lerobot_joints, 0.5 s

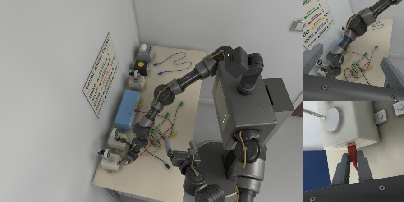R joints 66 -11 -101 43 -27 -28 -28, 693 110 879, 61 28 -74, -22 -84 -50, 15. L joints 57 71 -17 143 -48 28 -101, 360 191 1330, 17 -92 -36, -91 0 -42, 110. Torso joints 849. Base. Camera 415 606 2345, 5 -53 -85, -100 4 -8
{"right_j1.pos": 66.3, "right_j2.pos": -10.5, "right_j3.pos": -101.2, "right_j4.pos": 42.8, "right_j5.pos": -26.9, "right_j6.pos": -27.6, "right_j7.pos": -27.7, "right_grip.pos": 14, "left_j1.pos": 56.5, "left_j2.pos": 70.7, "left_j3.pos": -17.1, "left_j4.pos": 142.9, "left_j5.pos": -48.2, "left_j6.pos": 27.9, "left_j7.pos": -100.7, "left_grip.pos": 100, "t1.pos": 848.8, "forward.pos": 0.0, "left.pos": 0.0, "turn_left.pos": 0.0}

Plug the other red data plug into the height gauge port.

{"right_j1.pos": 66.3, "right_j2.pos": -10.5, "right_j3.pos": -101.1, "right_j4.pos": 42.9, "right_j5.pos": -27.0, "right_j6.pos": -27.7, "right_j7.pos": -27.7, "right_grip.pos": 27, "left_j1.pos": 56.5, "left_j2.pos": 70.7, "left_j3.pos": -17.1, "left_j4.pos": 142.9, "left_j5.pos": -48.2, "left_j6.pos": 27.9, "left_j7.pos": -100.7, "left_grip.pos": 100, "t1.pos": 848.9, "forward.pos": 0.0, "left.pos": 0.0, "turn_left.pos": 0.0}
